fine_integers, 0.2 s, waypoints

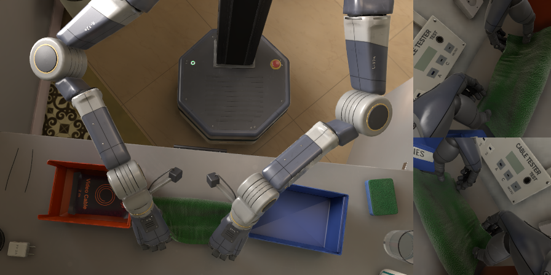R 608 -229 34, 5 -7 -100, 90 44 2, 30, tips 15 24 124, 21 69 125, 4 69 126, -12 69 122, -27 72 109. L 624 -62 33, 7 6 -100, -82 57 -2, 30, tips 15 -24 124, 21 -70 125, 4 -69 125, -13 -69 122, -28 -71 109. Camera 562 -104 1067, -18 -1 -98, -2 100 0
60761,-22904,3381,16255,25911,-448,3023,1513,2419,12450,2091,6944,12542,390,6940,12557,-1246,6940,12172,-2745,7194,10947,62439,-6226,3334,-14218,26997,351,3019,1514,-2424,12384,2106,-6956,12541,406,-6929,12503,-1270,-6943,12191,-2774,-7122,10925

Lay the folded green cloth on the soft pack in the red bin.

61360,-22778,3489,16254,25905,-447,3077,1521,2383,12456,2096,7038,12524,394,6952,12554,-1243,6949,12169,-2707,7193,10955,63049,-6404,3454,-14222,26997,337,3035,1520,-2452,12384,2109,-6944,12542,413,-6877,12500,-1267,-6953,12188,-2757,-7197,10909
